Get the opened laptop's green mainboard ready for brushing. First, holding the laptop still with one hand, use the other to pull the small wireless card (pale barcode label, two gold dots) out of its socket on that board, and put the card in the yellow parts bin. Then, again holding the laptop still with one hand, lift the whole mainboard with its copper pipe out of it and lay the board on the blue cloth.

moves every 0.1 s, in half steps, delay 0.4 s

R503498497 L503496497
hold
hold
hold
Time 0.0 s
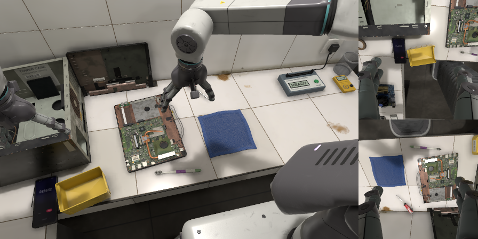C557 R507641359500600500402500478126t500425646i512574647m488574647e598564337 L407639327500600500598500522126t500575645i512426647m488426647e406592233

R503496500
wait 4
R503498497 L504498496t500499500i500501500m500501500
R503504497500502506500t500506500i500494500m500494500 L509506492t500494500i500506500m500506500
R504512496498506511500t500512500i500489500m500489500 L515516486t500488500i500512500m500512500
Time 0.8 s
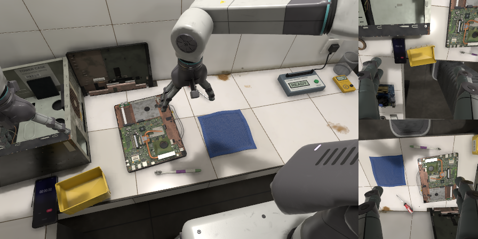C557 R507641359500600500402500478126t500425646i512574647m488574647e598565337 L407639327500600500598500522126t500575645i512426647m488426647e406592233

R505524497497510519500t500511500i500489500m500489500 L526530477500498503500t500489500i500511500m500511500
R505536497497514524500t500509499i500490499m500490499 L538540469t500491500i500511500m500511500
R504542496496516529500t500507500i500489500m500489500 L546552463499498504500t500493500i500511500m500511500e497532473
R504546493495516533500t500506500i500489500m500489500 L551560460497498503500t500494500i500511500m500511500e505502470
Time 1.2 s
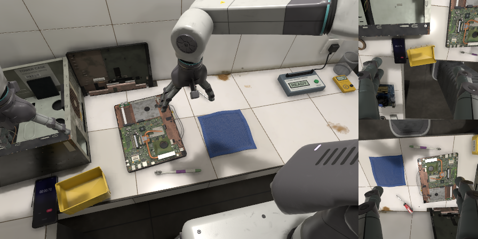C557 R507642359499600500402499478126t500427646i512572647m488572647e598565337 L407640326500600500598500522126t500573646i512428647m488428647e406593233

R504546493495516533500t500506500i500488500m500488500 L553564464497496503500t500494500i500511500m500511500e507488477
R505544494495518533500t500506500i500496500m500496500 L558566474500496503500t500494500i500511497m500511497
R505548494495518533500t500507500i500496500m500496500 L559570488500496503500t500493500i500511493m500511493
R504548493494518534500t500508500i500496500m500496500 L558570501t500492500i500512487m500512487
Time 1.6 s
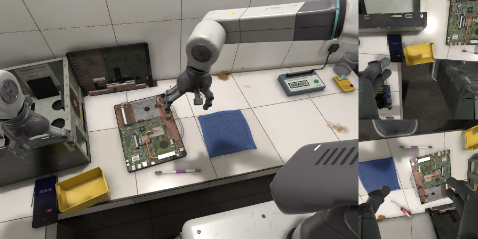C557 R507649358483599498402483488100t500440646i512557647m488557647e607567341 L414648321499600500597501523099t500560646i512443647m488443647e405601228

R502546494493516532500t500501500 L556564515499498501500t500491497i500512487m500512487
R502544494495516530500t500498500i500499500m500499500 L554556524t500491494i500511491m500511491
R502544494496516531500t500502500i500499500m500499500 L553556534500498503500t500491490i500509496m500509496e484684572
R504548493495516533500t500505500 L552554544t500490488i500502499m500502499e504688586
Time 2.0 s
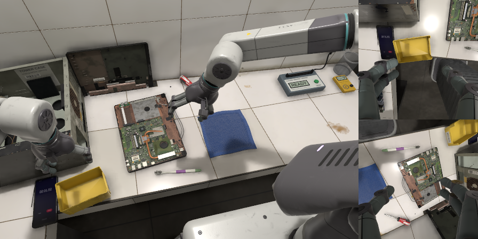C557 R507659357461592498408461500083t500448646i512548647m488548647e618573345 L425662316496600499597504526077t500552646i512458644m488458644e406599225

R502546491495516533500t500515499i500489499m500489499 L555550552500498503500t500489489i500503499m500503499e518650591
R504548493495518533500t500500499i500499500m500499500 L556550555t500491494i500502500m500502500e524602588
R504546493495518533500t500498500i500502500m500502500 L556552555t500493498i500502500m500502500e525570581
R502544491495518533500t500496500e510554519 L553552555500500503500t500504504i500502500m500502500e523546577
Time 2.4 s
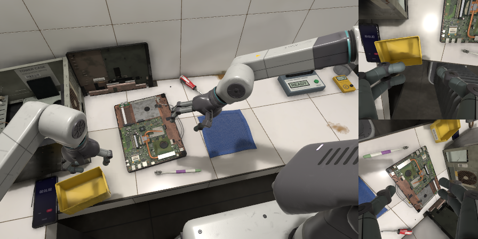C557 R506668356442581500420442512078t500450646i512545647m488545647e625580348 L435676321495600498596505527051t500540640i512472631m488472631e401623236

R500546492500518527500e490542518 L551552554500498503500t500497500i500507497m500507497e524542572
R500546494507520517500e461518514 L547550550i500501500m500501500
R494546492513522506500e447516514 L538554539i500498501m500498501
R493546493520526496500e441520515 L530556529501500501500
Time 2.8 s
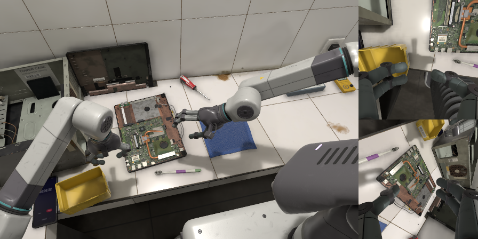C557 R506678355425566505437426524069t500455645i512542647m488542647e629588351 L446687332494600498596506528036t500528630i512475631m488475631e405646252

R498550496521524489500e437526514 L521558519
R500546497519520488500e444528512 L516558512
R501540499512514492500e468540512 L509548508
R500534497e497554513 L506532502
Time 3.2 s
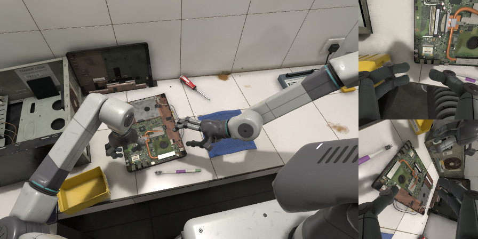C557 R505688354419555518451418529072t500455645i512544647m488544647e623593354 L455698343493600497596508528032t500526630i512477630m488477630e410654265

R503526497e505546510 L504518498
R503510500501500501500e506524505 L503506497
Re504508501
hold
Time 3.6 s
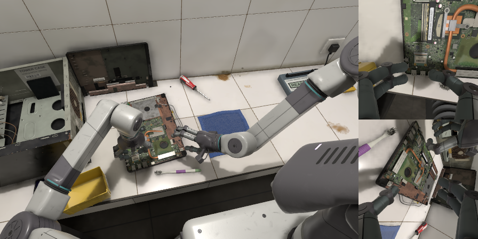C557 R504697354426558536449418526072t500455645i512544647m488544647e613599356 L458710346492600497595508529033t500525630i512475631m488475631e414659268

hold
hold
hold
L503496500
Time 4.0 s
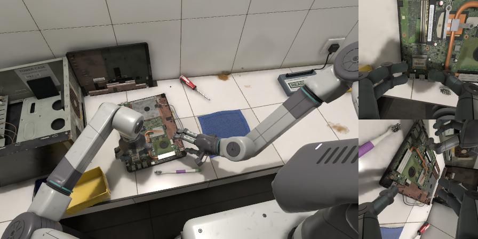C557 R504701354427557537449418526072t500455645i512544647m488544647e614605358 L458713346492600498595508529033t500525630i512475631m488475631e414660267

R504494498 L504492498
hold
hold
hold
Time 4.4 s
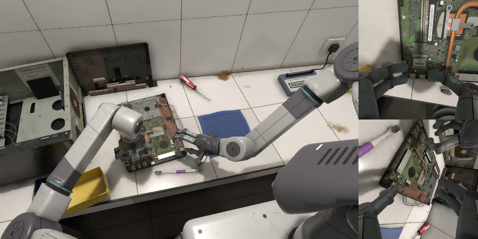C557 R504701354427557537449418525072t500455645i512544647m488544647e614605358 L458713346492600498595508529033t500525630i512475631m488475631e414660267

R496508502e504522504 L501510499
R490518502e507544507 L501520499
R489528503e512558508 L500528497
R490526505e512558505 L499526499500498500500
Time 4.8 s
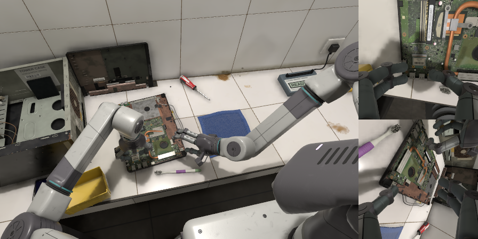C557 R505701354427557537449418526072t500455645i512544647m488544647e614604358 L459712346492600498596508529033t500525630i512475631m488475631e414660267

R495524503e511552502 L499522499
R497520500e510542501 L501518499
R501516499500500500500e508536500 L501514499
R503514497e511532499 L503514497
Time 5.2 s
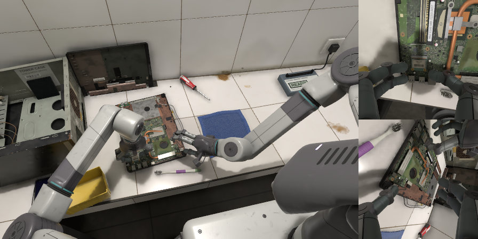C557 R503704355427557537449418526072t500455645i512544647m488544647e615611359 L458716346492600498596508529033t500525630i512475631m488475631e414661267

R503508500e507522498 L501512499
Rt500496500 L501514499t500501500
Rt500494501
Rt500493501 L500514497
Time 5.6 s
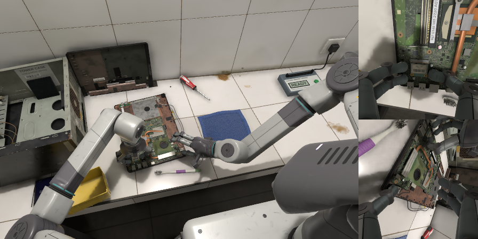C557 R502709355427557537449418526071t500456645i512544647m488544647e617620359 L458721346493600497595508529033t500525630i512475631m488475631e415662266

R500502500t500492501 Lt500502502
Rt500491500 Lt500503502
Lt500499502i500503500m500503500
Rt500490500 Lt500496501i500505500m500505500
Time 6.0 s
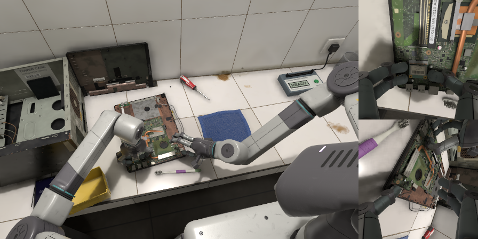C557 R502710355427557537449418526068t500459645i512544647m488544647e618622359 L458722346494600499595506529032t500524628i512475631m488475631e415662266

Rt500489500 Lt500495501i500505500
Rt500488500 Li500505500m500505500
Rt500488500 Li500501500m500501500
Rt500487500 Lt500501500i500501499
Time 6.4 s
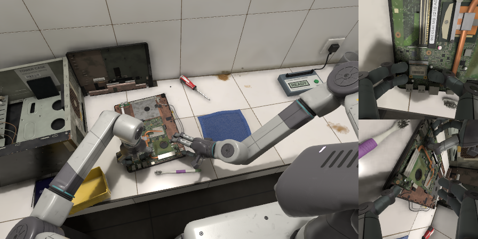C557 R502710355427558537448418526068t500459645i512544647m488544647e618622359 L458722346495600499595506529031t500524628i512476631m488476631e415662265

Rt500487500 Lt500499499i500503498m500502498
Rt500486500 Lt500498499m500503498
Rt500486500 Lt500498500m500503499
Rt500485500
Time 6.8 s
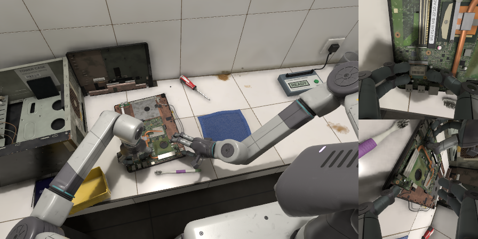C557 R502710355427557537449418526069t500458645i512544647m488544647e618622359 L458722346495600499595506529026t500522629i512479631m488479631e415662265

Rt500485500
Rt500485500
Rt500484500
Lt500496499i500505499m500504499
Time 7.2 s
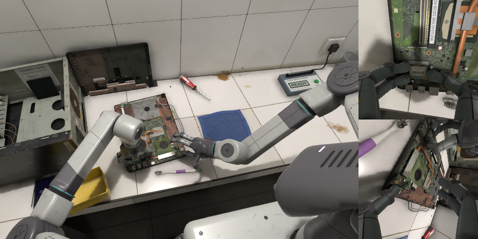C557 R502710355427557537449418526070t500457645i512544647m488544647e618622359 L458722346494600499595506529026t500522628i512479630m488479630e415663265

Lt500489496i500510496m500510496
Rt500484499 Lt500482491i500516493m500516493
Rt500483499 L500508497t500480489i500518491m500518491
Lt500479488i500519490m500519490
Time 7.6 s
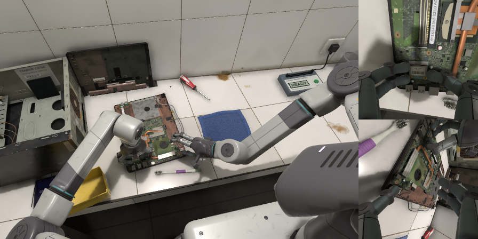C557 R502709355427557537449418526071t500456645i512544647m488544647e618622359 L458722346494600499595506529026t500522628i512479630m488479630e415663265

L500506497
L500502497
L500500497
L500498497
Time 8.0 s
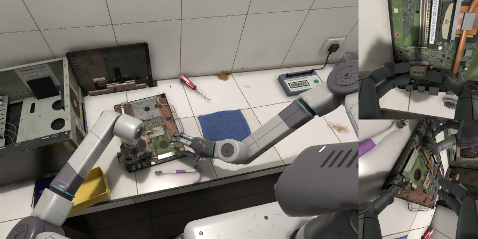C557 R502709355427557537449418526071t500456646i512544647m488544647e618622359 L458722346494600498595506529025t500522628i512479631m488479631e415663266

Rt500483498 L500498497500500500500
hold
L500498497500502497500
R504508498t500484499 L500498497501502496500
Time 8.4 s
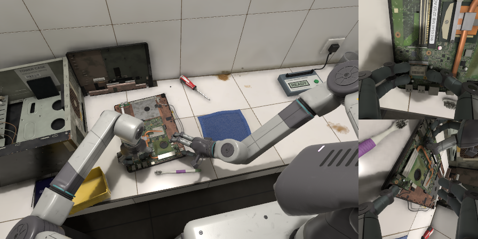C557 R502709355427557537449418526071t500456646i512544647m488544647e618622359 L458722346494600498595506530025t500521629i512479631m488479631e415663266

L500498497501500496500
L500496497503500497500
L500496497501500496500
L500496497501502496500
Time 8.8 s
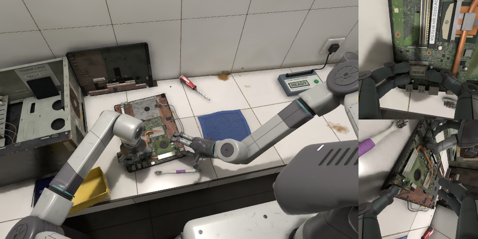C557 R501709356427557537449418526071t500456645i512544647m488544647e618622359 L458722346495600498595505529025t500522629i512479631m488480631e415662265

L501496499501502496500
L501498499501500496500t500479486i500517492m500517491
Rt500485500 L501498499501500496500t500482489i500514494m500514493
L501498499501500496500t500483490i500513495m500513494
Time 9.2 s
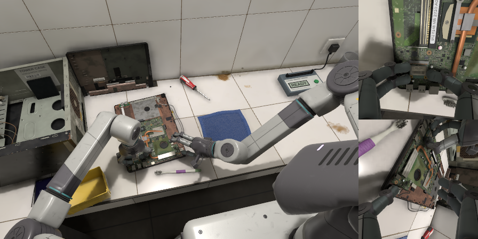C557 R501709356427557537449418526071t500456645i512544647m488544647e618622359 L458722346498600499595502530025t500522630i512480631m488480631e414662264

L501498499501500496500t500481488i500514493m500514492
L501498499502500494500t500482488
L501496499502500494500t500483489i500513494m500513493
L501496499502500494500t500481488i500514494m500514493
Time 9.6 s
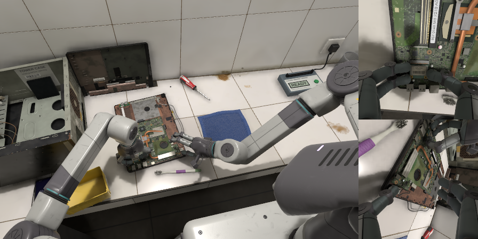C557 R501709356427557537449418525071t500456645i512544647m488544647e618622359 L458721346502600500596498529025t500522630i512480631m488480631e413661263

Lt500479486i500516492m500516491
Lt500482489i500513494m500513494
Lt500483489
Li500512494
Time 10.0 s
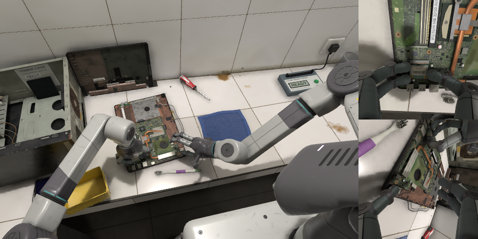C557 R502709355427557537449418526071t500456645i512544647m488544647e618622359 L458721346505600501595495529025t500522630i512480631m488480631e413661261

hold
hold
L501498499
hold
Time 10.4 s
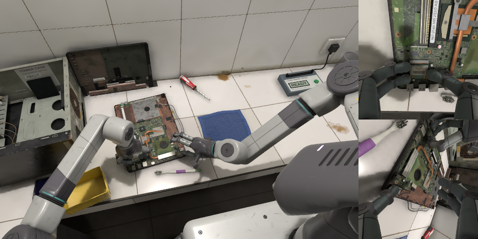C557 R502709355427557537449418526071t500456645i512544647m488544647e618622359 L458721346507600502595493529025t500522630i512480631m488480631e413661260

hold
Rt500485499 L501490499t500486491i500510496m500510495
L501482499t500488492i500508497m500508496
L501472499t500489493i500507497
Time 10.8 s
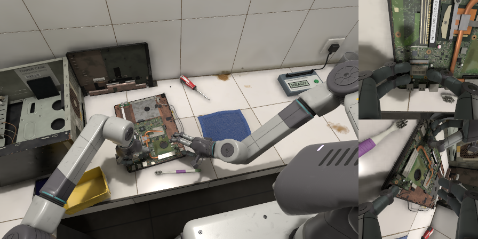C557 R502709355427557537449418526071t500456645i512544647m488544647e618622359 L458721346507600502595493529025t500522630i512480631m488480631e413661260

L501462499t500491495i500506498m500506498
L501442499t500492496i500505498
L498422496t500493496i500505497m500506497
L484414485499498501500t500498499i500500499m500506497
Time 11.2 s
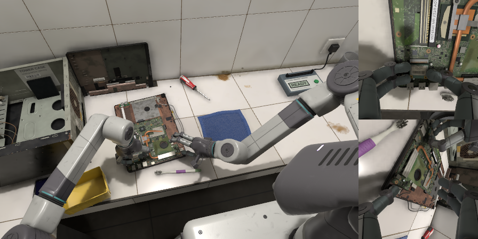C557 R502709355427557537449418526071t500456645i512544647m488544647e618622359 L458720346507600502595493529025t500522630i512480631m488480631e412660260

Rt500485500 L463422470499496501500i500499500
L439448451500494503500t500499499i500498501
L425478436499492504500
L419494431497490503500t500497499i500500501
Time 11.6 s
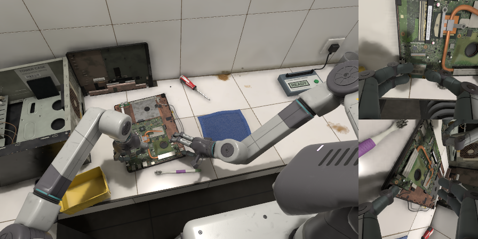C557 R501709355427557537449418526071t500456645i512544647m488544647e618622359 L458709346507600502595493529021t500520628i512485629m488478632e411657261

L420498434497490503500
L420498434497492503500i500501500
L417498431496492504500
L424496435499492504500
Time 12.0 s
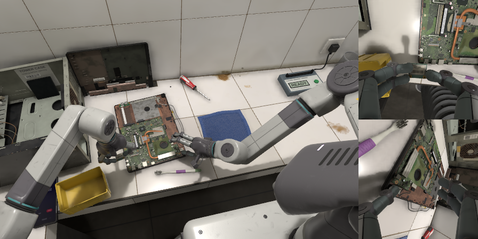C557 R502709355427557537449418526071t500456645i512544647m488544647e618622359 L446698337504600502594495533023t500521628i512484629m488479632e405645250

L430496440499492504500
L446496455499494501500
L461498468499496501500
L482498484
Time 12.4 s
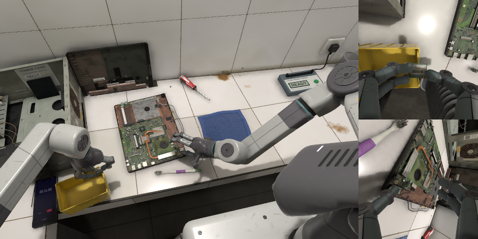C557 R502709355427557537449418526071t500456645i512544647m488544647e619622359 L430699323502600501592498539022t500521629i512484630m488479632e401622234

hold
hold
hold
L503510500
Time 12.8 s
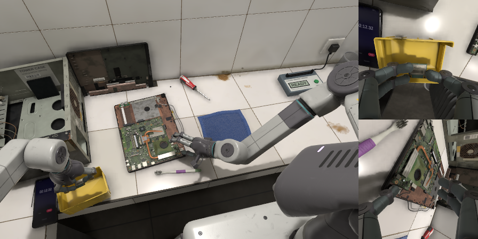C557 R502709355427557537449418526071t500456645i512544647m488544647e619622359 L418698314501600500590500543022t500521629i512484630m488479632e404603228

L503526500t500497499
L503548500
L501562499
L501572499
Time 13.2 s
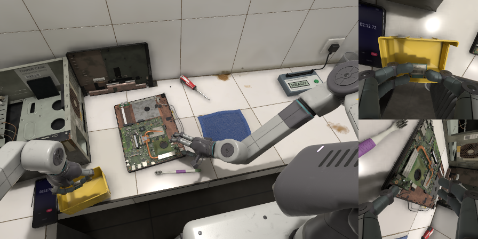C557 R502709355427557537449418526071t500456645i512544647m488544647e619622359 L417698313500600500590500543022t500521629i512484630m488479632e404602228

L503570500
L503558500
L503542500
Rt500485499 L500526500
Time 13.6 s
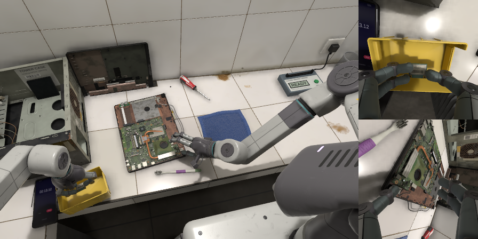C557 R502709355427557537449418526071t500456645i512544647m488544647e619622359 L417708313500600500590500543022t500521629i512484630m488479632e403608230

L501518499
L501512499
L503512500
hold
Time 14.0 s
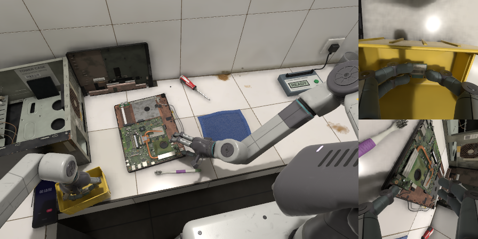C557 R502709355427558537449418526071t500456645i512544647m488544647e619622359 L417720313500600500590500543022t500521629i512484630m488479632e402617232

L501500499
Lm500506497
Lt500496498m500507497
Lt500497498m500505498
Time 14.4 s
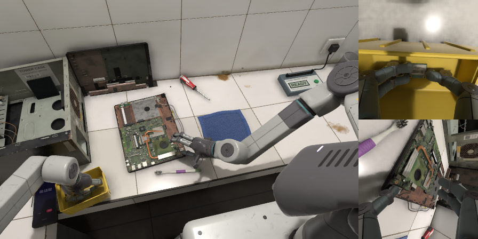C557 R502709355427557537449418526071t500456645i512544647m488544647e619622359 L417724313500600500590500543022t500521629i512484630m488479632e402619232

Lt500499499m500502499
Lt500501500i500499500m500499500
Lt500502500i500498500m500498500
Rt500485500 Lt500502500i500497500m500497500
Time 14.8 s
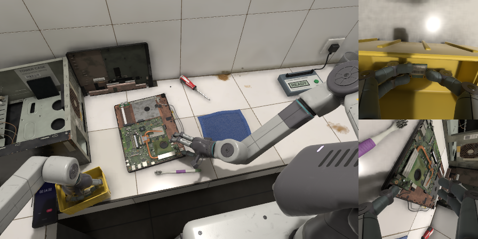C557 R502709355427557537449418526071t500456645i512544647m488544647e619622359 L417724313500600500590500543022t500521629i512484629m488479631e402620233

Lt500503500i500497500m500497500
Lt500505500i500492501m500495500
Li500492501m500497499
Li500493501m500499499
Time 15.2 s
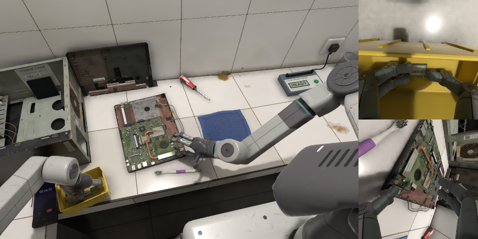C557 R502709355427557537449418526071t500456645i512544647m488544647e619622359 L417724313500600500590500543024t500522629i512484629m488478631e402620233

Li500494501
hold
Li500496501
hold
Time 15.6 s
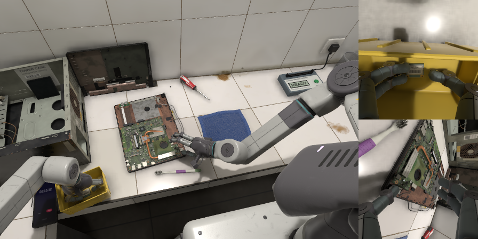C557 R502709355427557537449418526071t500456645i512544647m488544647e619622359 L417724313500600500590500543033t500526629i512478630m488474631e402619233

Li500498502
hold
L501496499
L501482499i500499502
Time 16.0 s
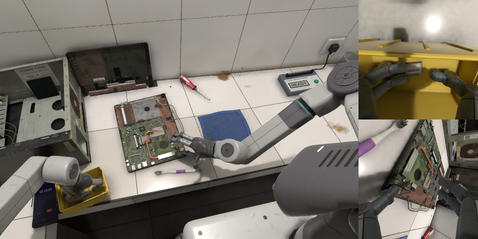C557 R502709355427557537449418526071t500456645i512544647m488544647e619622359 L417724313500600500590500543037t500527629i512473630m488474631e402619233

L501464499
L503436500i500501500
L503412500i500502499
L503398500
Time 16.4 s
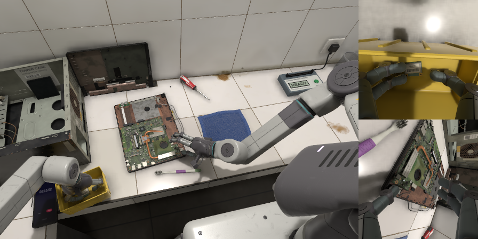C557 R502709355427557537449418526071t500456645i512544647m488544647e619622359 L417724313500600500590500543037t500527629i512473630m488474631e402619232

L509398505
L531416522500502500500
L556446542500504500500
Rt500485499 L577476561500504500500
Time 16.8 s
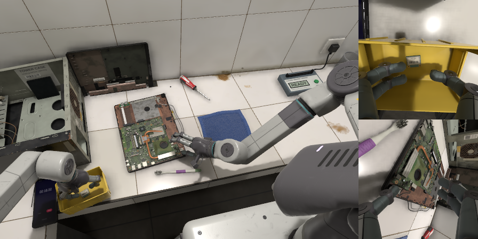C557 R502709355427558537449418526071t500456645i512544647m488544647e619622359 L417713313500600500590500543037t500527629i512473631m488474631e402611231

L583500566500504500500
L591510570500506500500e508682582
L592510571500506500500e524656596
L592508571500506500500
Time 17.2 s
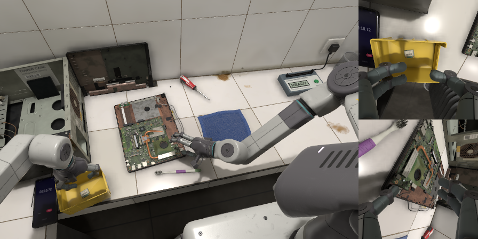C557 R502709355427557537449418526071t500456645i512544647m488544647e619622359 L423696317500600500591500542037t500527629i512474631m488474631e403609230

L592510571500506500500
L591510570501506501500
L590510567501506501500
L582514562501506501500
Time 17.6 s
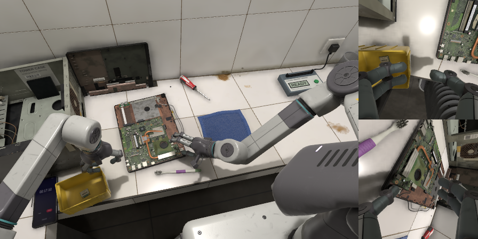C557 R502709355427558537448418526070t500457645i512544647m488544647e619622359 L440697331500600500592500539037t500527629i512474631m488474631e403641245

L570522554500506500500
L553536539
Rt500485500 L536546526
L521548513
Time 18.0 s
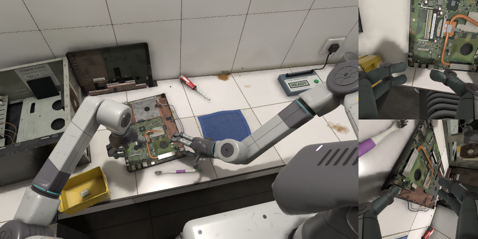C557 R502709355427557537449418526071t500456645i512544647m488544647e618622359 L458700346500600500594500535037t500527629i512474631m488474631e412658266

L509540505
L503524500
hold
L501498499
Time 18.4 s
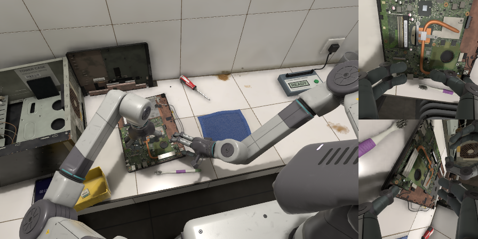C557 R502709355427557537449418526071t500456645i512544647m488544647e618622359 L469707355500600499595500532037t500527629i512474631m488474631e420665277

hold
L501500499t500498500i500503500m500503500
L501508499500502503500t500492500i500509500m500508500
R503510500e507522498 L501516499499502504500t500498499i500502499m500501499
